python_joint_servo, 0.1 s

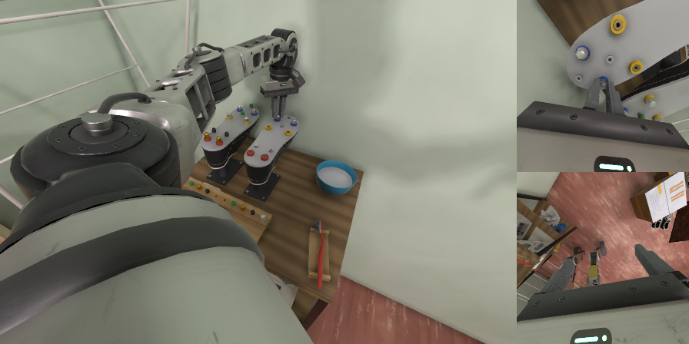R joints -28 136 23 117 -57 63 -140, 379 -270 263, 0 0 -100, 0 -100 0, 110. L joints 79 59 -71 41 -101 92 57, 482 582 178, 0 0 -100, -97 24 0, 12. Torso joints 474. Base. Head 58 44. Camera 84 70 531, 38 61 -70, 85 -53 0
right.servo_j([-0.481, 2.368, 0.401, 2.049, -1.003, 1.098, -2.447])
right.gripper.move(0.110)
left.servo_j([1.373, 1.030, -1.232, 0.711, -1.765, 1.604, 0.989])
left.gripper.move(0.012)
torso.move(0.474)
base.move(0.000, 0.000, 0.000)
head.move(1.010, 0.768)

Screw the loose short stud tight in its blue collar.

left.servo_j([1.373, 1.030, -1.232, 0.712, -1.765, 1.604, 0.991])
left.gripper.move(0.027)
